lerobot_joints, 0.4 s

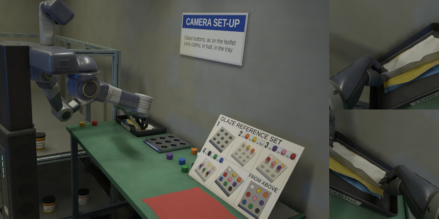R joints 0 69 -95 67 20 -73 98, 609 51 39, 25 3 -97, 95 -21 24, 0, tips 14 46 124, 25 49 125, 6 52 127, -10 43 56, -22 42 51. L joints 29 38 -27 68 34 -54 -17, 667 251 39, 22 -12 -97, -95 18 -24, 0, tips 15 -42 125, 25 -49 125, 6 -50 125, -10 -43 56, -22 -42 51. Torso joints 608. Base. Camera -517 -1306 627, 67 70 -26, 73 -68 6
{"right_j1.pos": -0.3, "right_j2.pos": 69.3, "right_j3.pos": -95.4, "right_j4.pos": 66.7, "right_j5.pos": 20.0, "right_j6.pos": -72.7, "right_j7.pos": 98.3, "right_grip.pos": 0, "right_thumb_x.pos": 14.3, "right_thumb_y.pos": 46.0, "right_thumb_z.pos": 123.7, "right_index_x.pos": 25.3, "right_index_y.pos": 49.1, "right_index_z.pos": 125.4, "right_middle_x.pos": 5.6, "right_middle_y.pos": 52.4, "right_middle_z.pos": 126.8, "right_ring_x.pos": -10.1, "right_ring_y.pos": 43.3, "right_ring_z.pos": 55.7, "right_little_x.pos": -21.8, "right_little_y.pos": 41.7, "right_little_z.pos": 51.2, "left_j1.pos": 28.8, "left_j2.pos": 38.0, "left_j3.pos": -27.2, "left_j4.pos": 68.1, "left_j5.pos": 34.4, "left_j6.pos": -54.0, "left_j7.pos": -16.7, "left_grip.pos": 0, "left_thumb_x.pos": 15.1, "left_thumb_y.pos": -42.2, "left_thumb_z.pos": 124.9, "left_index_x.pos": 25.2, "left_index_y.pos": -48.9, "left_index_z.pos": 125.3, "left_middle_x.pos": 6.3, "left_middle_y.pos": -50.3, "left_middle_z.pos": 124.5, "left_ring_x.pos": -9.7, "left_ring_y.pos": -43.1, "left_ring_z.pos": 55.8, "left_little_x.pos": -21.9, "left_little_y.pos": -41.7, "left_little_z.pos": 51.0, "t1.pos": 607.5, "forward.pos": 0.0, "left.pos": 0.0, "turn_left.pos": 0.0}

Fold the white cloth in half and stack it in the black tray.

{"right_j1.pos": -0.1, "right_j2.pos": 69.0, "right_j3.pos": -95.3, "right_j4.pos": 67.3, "right_j5.pos": 20.2, "right_j6.pos": -73.1, "right_j7.pos": 98.2, "right_grip.pos": 0, "right_thumb_x.pos": 21.3, "right_thumb_y.pos": 87.2, "right_thumb_z.pos": 96.5, "right_index_x.pos": 16.2, "right_index_y.pos": 27.2, "right_index_z.pos": 113.2, "right_middle_x.pos": 3.8, "right_middle_y.pos": 28.9, "right_middle_z.pos": 111.1, "right_ring_x.pos": -10.0, "right_ring_y.pos": 42.9, "right_ring_z.pos": 55.6, "right_little_x.pos": -21.2, "right_little_y.pos": 40.9, "right_little_z.pos": 51.9, "left_j1.pos": 29.1, "left_j2.pos": 37.6, "left_j3.pos": -27.3, "left_j4.pos": 68.6, "left_j5.pos": 34.2, "left_j6.pos": -54.9, "left_j7.pos": -16.5, "left_grip.pos": 0, "left_thumb_x.pos": 22.0, "left_thumb_y.pos": -88.0, "left_thumb_z.pos": 95.7, "left_index_x.pos": 15.3, "left_index_y.pos": -25.9, "left_index_z.pos": 113.0, "left_middle_x.pos": 3.6, "left_middle_y.pos": -30.4, "left_middle_z.pos": 111.3, "left_ring_x.pos": -9.8, "left_ring_y.pos": -43.3, "left_ring_z.pos": 55.6, "left_little_x.pos": -21.3, "left_little_y.pos": -41.0, "left_little_z.pos": 51.2, "t1.pos": 607.5, "forward.pos": 0.0, "left.pos": 0.0, "turn_left.pos": 0.0}
